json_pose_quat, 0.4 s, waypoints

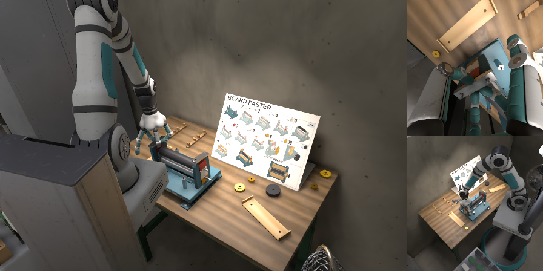R 457 109 160, -1 -3 -100, -30 -95 3, 19, tips 0 -18 132, 91 -29 145, 10 14 132, -10 14 132, -89 -29 145. Base. Camera -377 -472 841, 76 34 -56, 35 -93 -9
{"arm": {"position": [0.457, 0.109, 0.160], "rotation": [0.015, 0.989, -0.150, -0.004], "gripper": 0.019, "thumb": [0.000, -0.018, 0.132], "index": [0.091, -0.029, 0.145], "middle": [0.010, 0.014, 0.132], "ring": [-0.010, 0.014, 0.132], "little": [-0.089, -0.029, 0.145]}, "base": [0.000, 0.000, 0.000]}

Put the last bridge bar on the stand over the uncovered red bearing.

{"arm": {"position": [0.457, 0.109, 0.159], "rotation": [0.008, 0.989, -0.150, -0.002], "gripper": 0.025, "thumb": [0.000, -0.022, 0.132], "index": [0.092, -0.030, 0.144], "middle": [0.012, 0.017, 0.132], "ring": [-0.013, 0.017, 0.132], "little": [-0.090, -0.030, 0.144]}}
